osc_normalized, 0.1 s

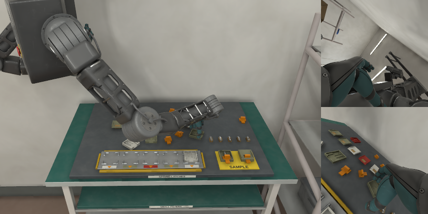R 532 -256 91, -2 -1 -100, 29 96 -1, 67, tips 15 6 124, 24 88 125, 7 88 125, -10 40 66. L 146 147 518, -40 -20 90, -79 57 -22, 96, tips 15 12 123, 21 -106 124, 4 -106 125, -13 -107 122. Base. Camera -119 -1053 873, 42 73 -54, 87 -50 0

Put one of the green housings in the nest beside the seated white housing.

[0.057, 0.059, -0.006, -0.003, 0.001, -0.231, -0.40, 0.000, 0.000, 0.000, 0.000, 0.000, 0.000, 0.000, 0.000, 0.000, 0.000, 0.000, 0.000, 0.000, 0.000, 0.000, 0.000, 0.000, 0.000, -1.00, 0.000, 0.000, 0.000, 0.000, 0.000, 0.000, 0.000, 0.000, 0.000, 0.000, 0.000, 0.000, 0.000, 0.000, 0.000]
